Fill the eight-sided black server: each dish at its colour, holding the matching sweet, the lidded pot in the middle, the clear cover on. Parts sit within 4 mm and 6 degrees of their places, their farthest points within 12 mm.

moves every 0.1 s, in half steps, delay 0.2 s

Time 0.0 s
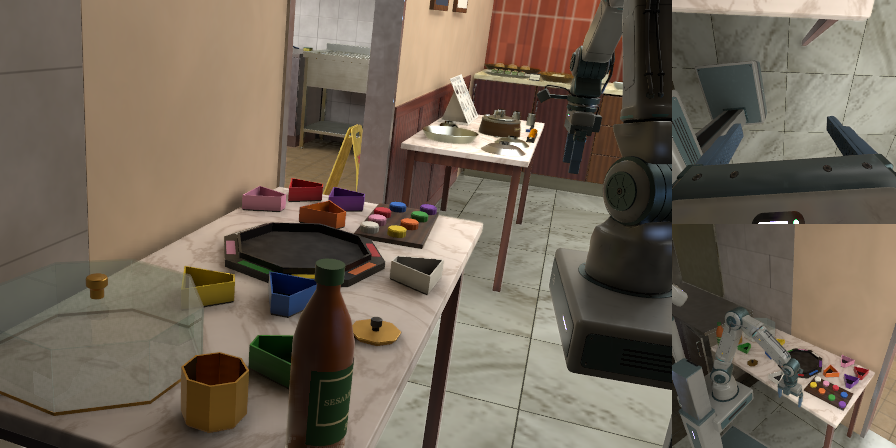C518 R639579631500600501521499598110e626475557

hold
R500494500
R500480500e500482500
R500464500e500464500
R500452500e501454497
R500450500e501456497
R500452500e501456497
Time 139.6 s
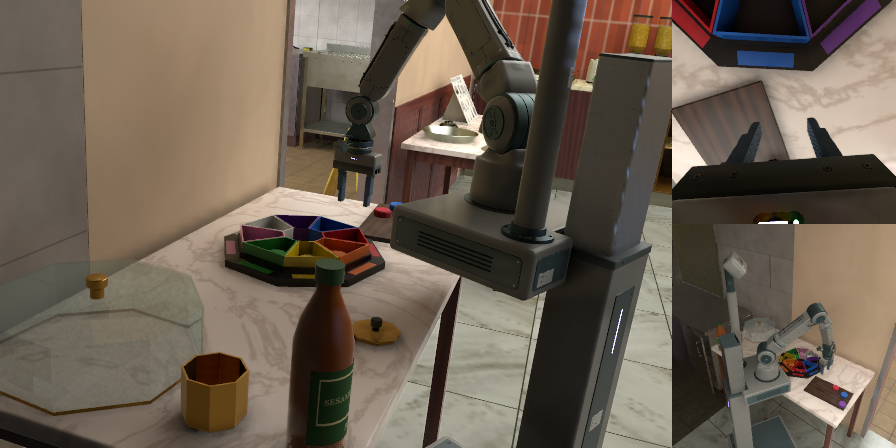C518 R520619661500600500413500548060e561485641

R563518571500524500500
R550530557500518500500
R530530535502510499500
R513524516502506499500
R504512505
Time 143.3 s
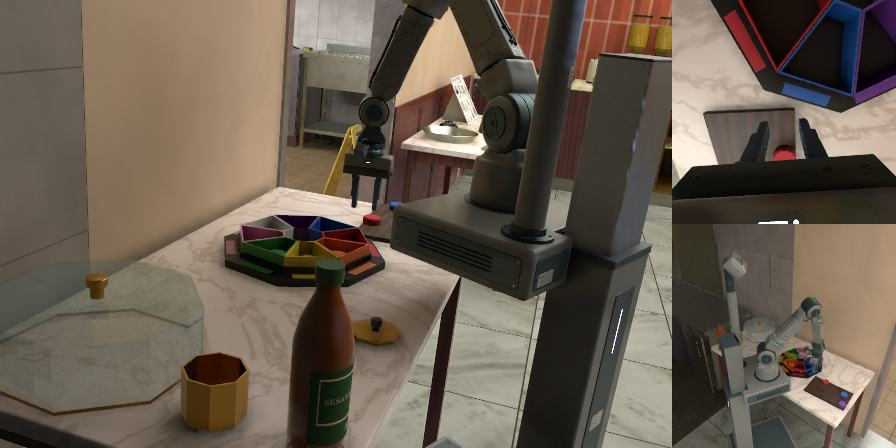C518 R523616641500600500402500522035e558478632

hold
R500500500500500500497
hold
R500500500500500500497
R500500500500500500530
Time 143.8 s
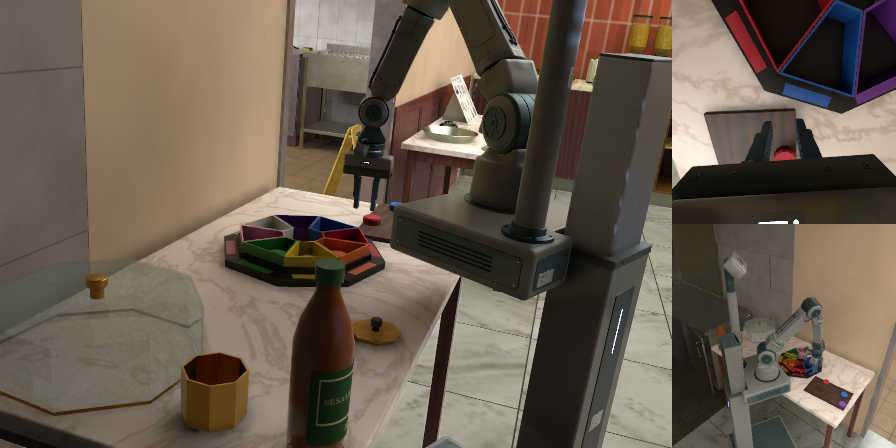C518 R523616641500600500403500523029e559478632

hold
hold
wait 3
R502500504500502500500
R505500511500504500500
R509500531500510500500
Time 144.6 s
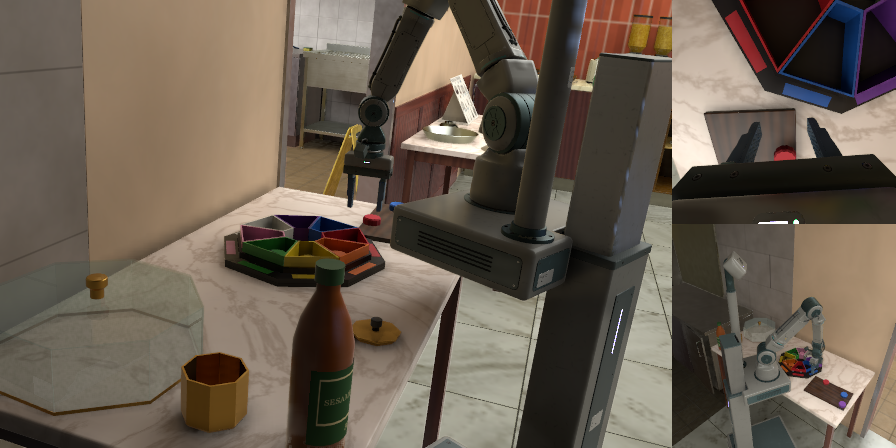C518 R523616641500600500403500523059e558478632

R515500550500518500500
R520502568500524500500
R524506577500528500500
R521518571500526500500
R518528559500522500500
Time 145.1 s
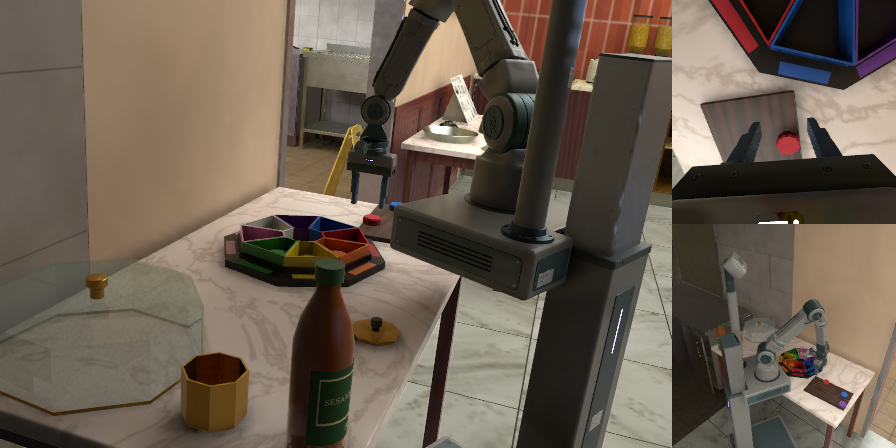C518 R526617651500600500406500535059e563480637

R512526538502514499500
R506516519
R502506506500502500500
R501502502
hold
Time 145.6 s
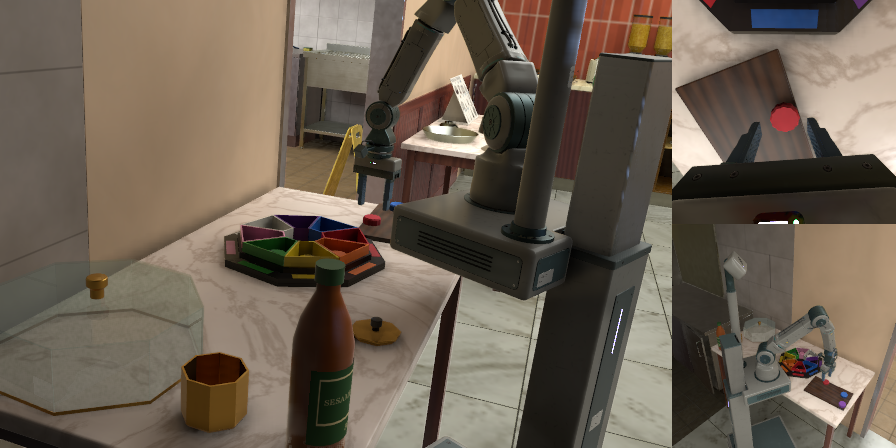C518 R531622664500600500413500549059e566486644

hold
R499508498
R499520498503500501500
R499530498
R499534498
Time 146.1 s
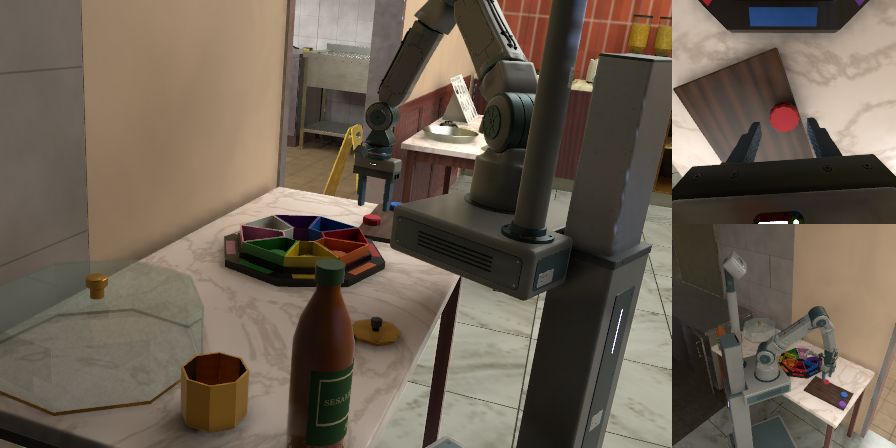C518 R531623664500600500413500550059e566486645

R500532500
R500530500
R498518501
R500508500
hold
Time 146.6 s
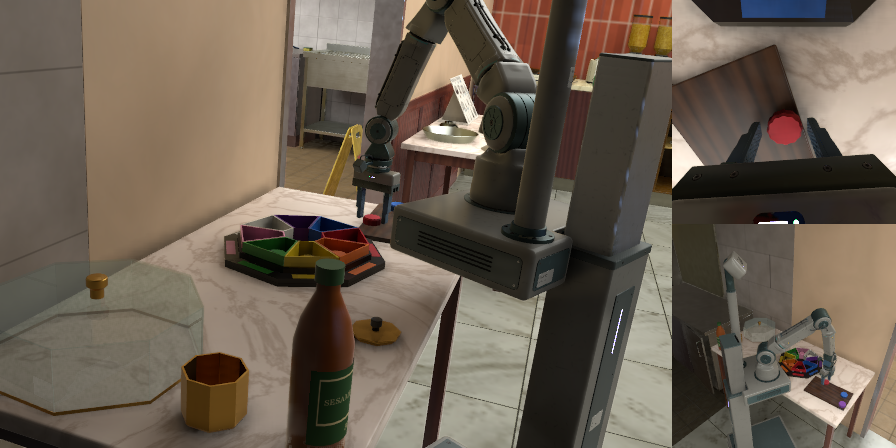C518 R530631664500600501413499550059e560492647

hold
R500500500500500500485
hold
hold
R500500500500500500497
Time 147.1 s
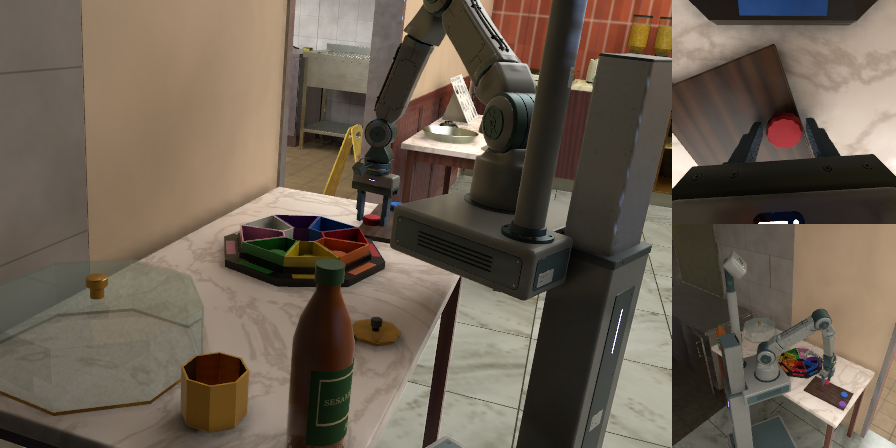C518 R530632664500600501413499550045e559492647

hold
R500500500500500500496
R500500500500500500508
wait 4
R500492500500500500509
R499480498
R499456492500496500500
R495438483499492498500
R487436458499484498500
R479450435500478500500
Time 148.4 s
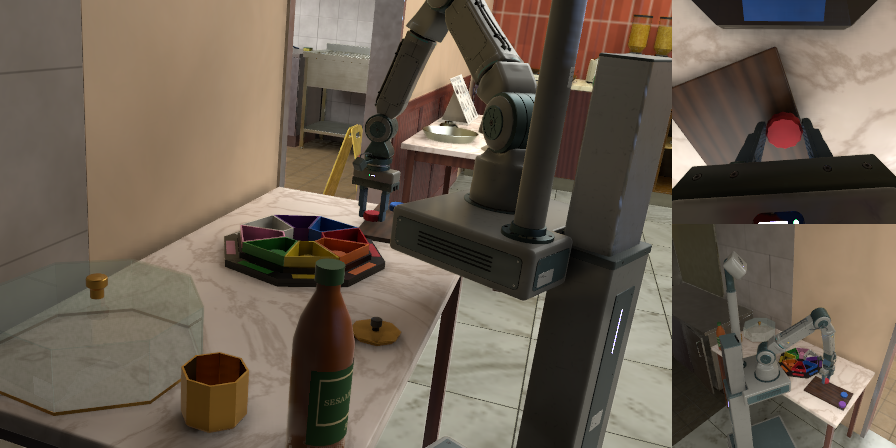C518 R530628664500600501413499549045e562489645

R471472417500472500500
R469490407498466501500
R468498403498464501500
R469498405500466500500
R470500404500466500500
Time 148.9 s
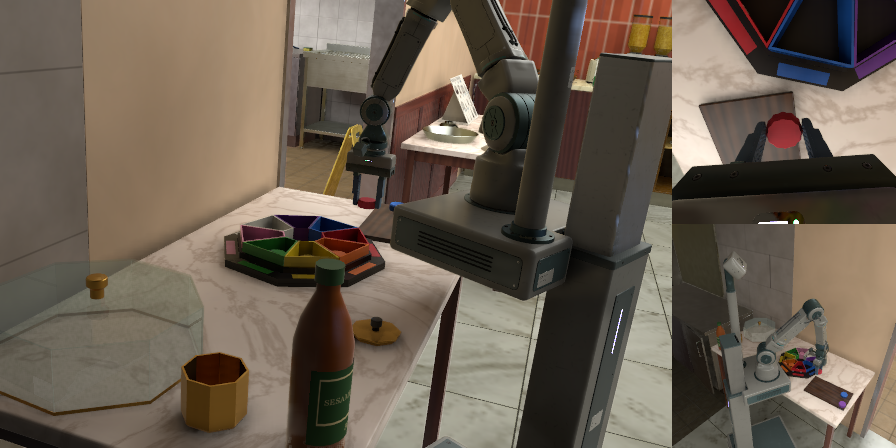C518 R524617646500600501404500529045e560479634

R469500405500466500500
R469500407500466500500
R471502410500468500500
R477508429498474501500
R485514450497482499500
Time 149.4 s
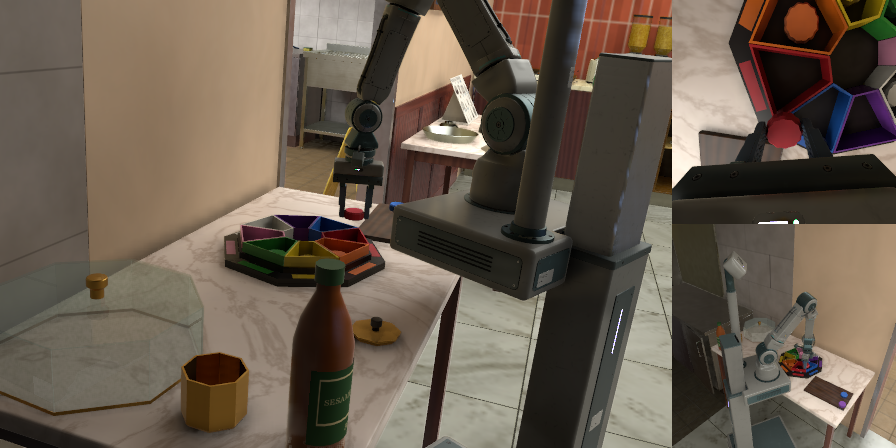C518 R516617620500600501400500497045e546476621

R494516474
R496516491500498500500
R499510498
hold
hold
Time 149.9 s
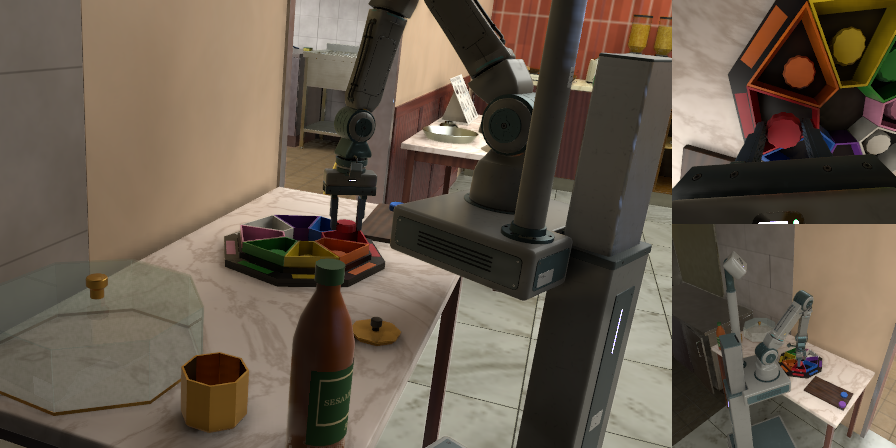C518 R512620608500600500402500483045e538478614

R500508500
R500518500
R500528500
R500534500501500502500
R502536499
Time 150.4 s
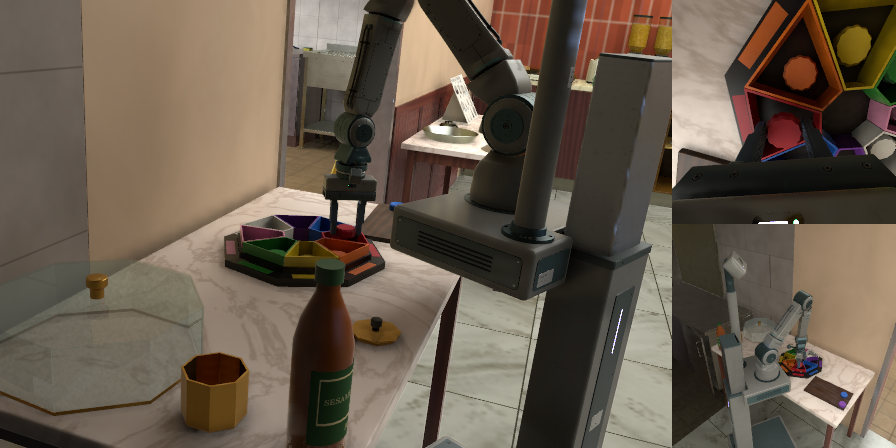C518 R512623608500600500402500483045e535479614

R500532500
R500524500500500500500
R500516500
R500510500
R500508500500500500510
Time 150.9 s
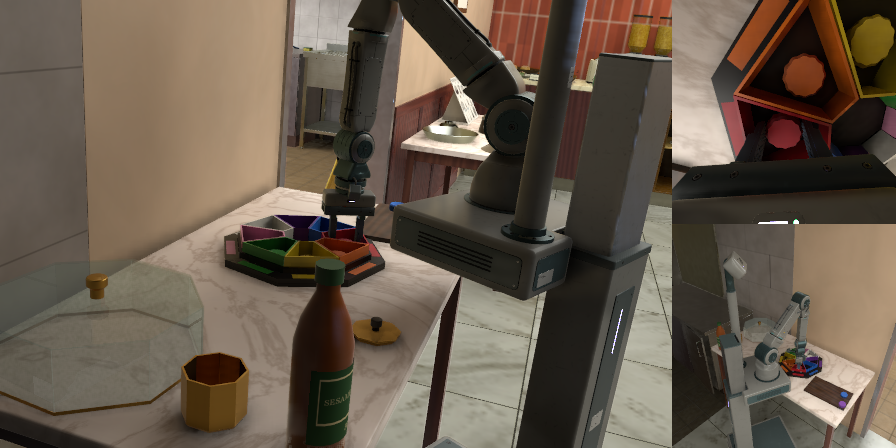C518 R512631608499600500402499483045e525485607

R500504500500500500504
hold
hold
hold
hold
hold
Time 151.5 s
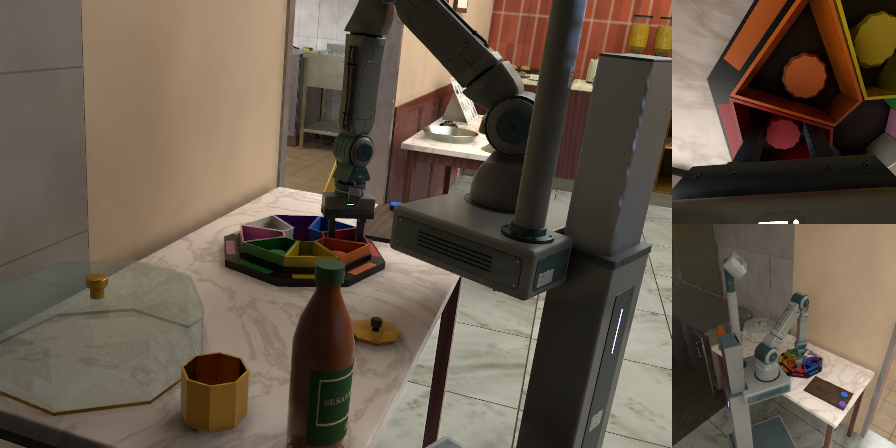C518 R512633608499600500402499483049e522487605

R502488499
R500474500499500498500
R501450502
R499432503
R501442502
R502468504500502500510
